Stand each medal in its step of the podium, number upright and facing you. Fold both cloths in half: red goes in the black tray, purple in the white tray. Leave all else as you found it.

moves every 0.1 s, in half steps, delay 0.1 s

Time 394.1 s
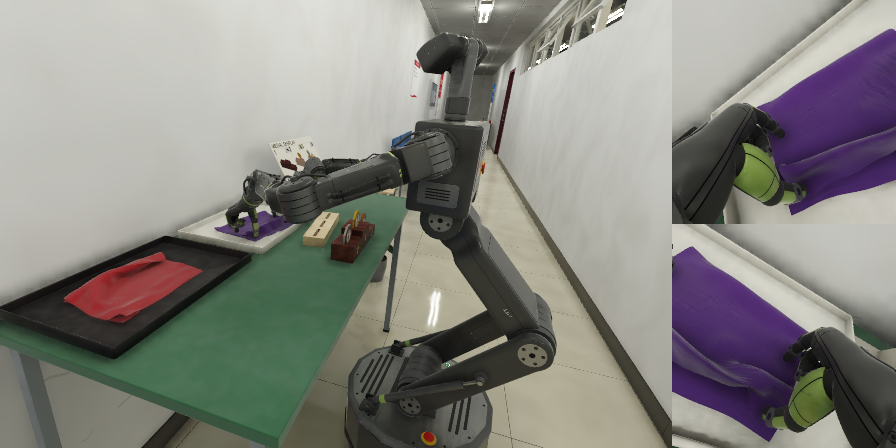C519 R457611575494599487408500540044t515506624i516587625m506544574r490541566l479540559e550565610 L431609530506599514588501452044t515494625i515413626m506457574r491459566l479461559e484556443

Rt500501501i500497501 Lt500490500i500507500m500500498r500500498l500500498
Rt500508501i500492500m500500499r500500499 Lt500488500i501509500m500500497r500500497
Rt500515500i500487499m500500497r500500497l500500498 Lt500491500i500506500m500500497l500500497
R501500501t501521498i501481497 Lt500494500i500504500m500500497r499500497
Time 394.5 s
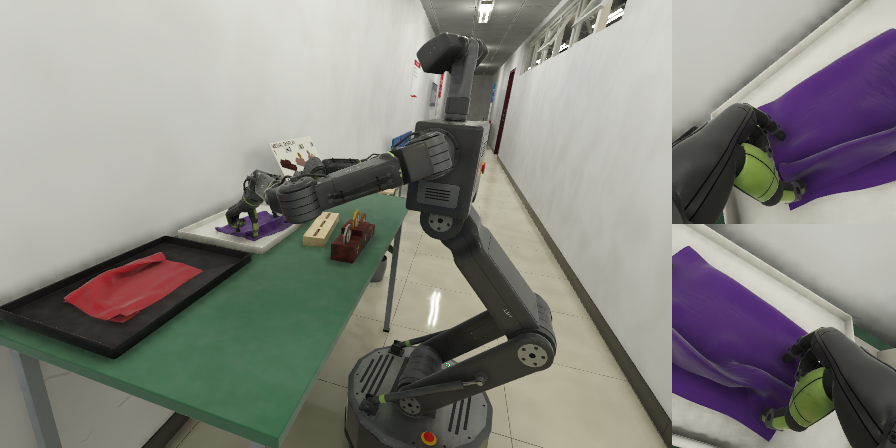C519 R457611575494599487408500540041t515507624i515583626m506544574r490541566l479540559e550565610 L431609530506599514588501452035t515488624i515419626m506457572r491459564l479460558e484556443

Ri501486498m500500497r500500497l501500497 Lt500496500m500500497r499500497l500500498
Rt500509499m500500497r500500497 Lt500496500l500499498
Ri500498500m500500497l501501498 Ll500500499
Rt499500501i499501501m500500497r500500497l500500498 Lm500500501r500500501l500500501
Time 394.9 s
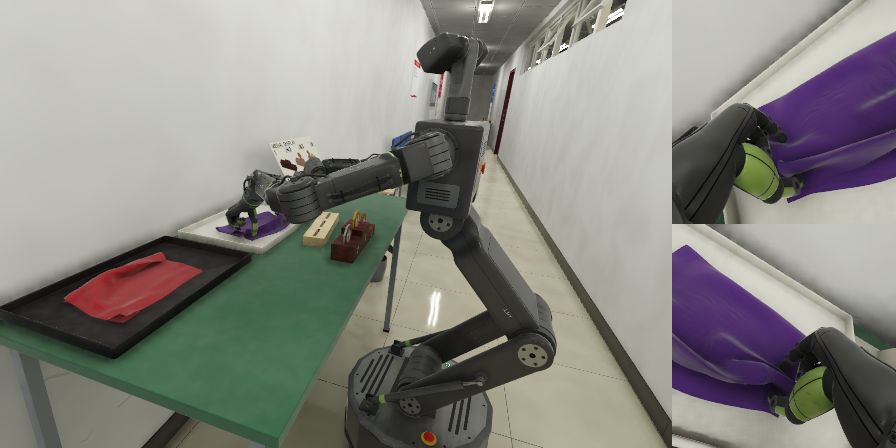C519 R457611575494599487408500540013t516527623i516566624m506544569r490541562l479540556e550565610 L431609530506599514588501452029t515484624i515423626m506457568r490460561l479460555e484556443

Rt499499501m500500497r500501498l500500498 Lm500500502r500500502
Rm500500499l500500499 Lm500500503r500500502l501500502
Rm500500501r500501501l500500501 Lr500500502
Rm500500503r500500502l500500502 Lm500500502l501501502
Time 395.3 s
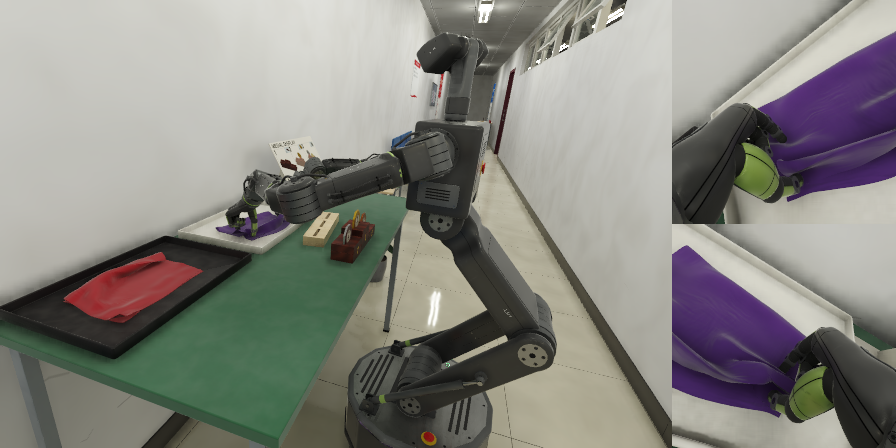C519 R457611575494599487408500540013t516527624i516566624m506544566r490541559l479540554e550565610 L431609530506599514588501452028t515483624i515423626m506457571r490460563l479460557e484556443

Rm500500504r500499503l500500502 Lr500500501
Rt500498501i500501501r500499503l500500502 Lr500500501
Rm500500503 Lm500500501
Rr500500502l501499502
Rt499500500i499499500m500500502
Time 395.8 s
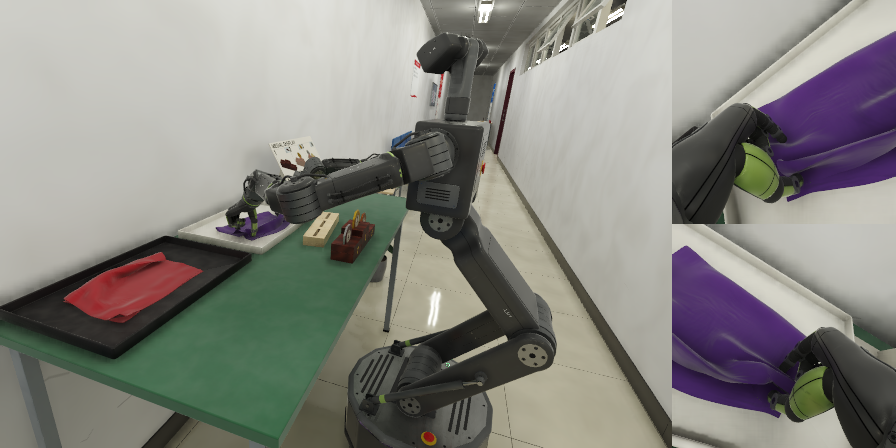C519 R457611575494599487408500540014t516526624i516567625m506543571r490540563l478540557e550565610 L431609530506599514588501452028t515483624i515423626m506457573r490460565l479461558e484556443

R503500500502500504500 L503498500503500506500
R506498500505500513500 L506496500508500512500
R508500500505500513500i500499500 L507498498508500512500
R511502497r499500501 L507500498
